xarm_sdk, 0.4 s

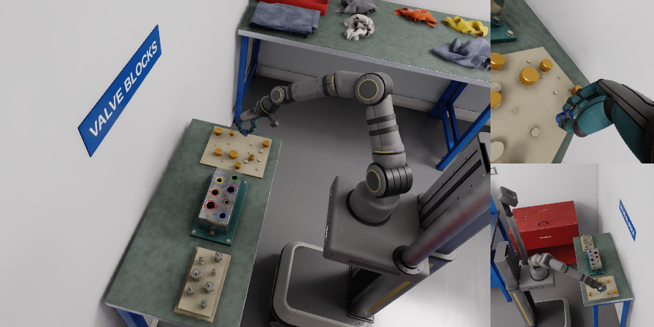R 529 -216 64, 0 0 -100, 99 12 0, 12, tips 13 27 104, 20 51 105, 5 52 105. Base. Camera 391 686 1018, 8 -62 -78, -97 -24 9
arm.set_servo_cartesian([529.1, -216.1, 63.7, 180.0, 0.1, 96.6])
arm.set_gripper_position(123)
arm.move_thumb(12.6, 27.0, 104.1)
arm.move_index(20.1, 50.6, 105.1)
arm.move_middle(4.8, 51.9, 105.0)
base.move(0.0, 0.0, 0.0)

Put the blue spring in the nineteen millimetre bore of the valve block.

arm.set_servo_cartesian([523.4, -109.2, 100.2, 180.0, -0.3, 99.9])
arm.set_gripper_position(0)
arm.move_thumb(13.6, 36.5, 101.6)
arm.move_index(19.0, 46.4, 103.6)
arm.move_middle(4.8, 47.4, 103.2)
base.move(-0.1, -0.1, 0.0)
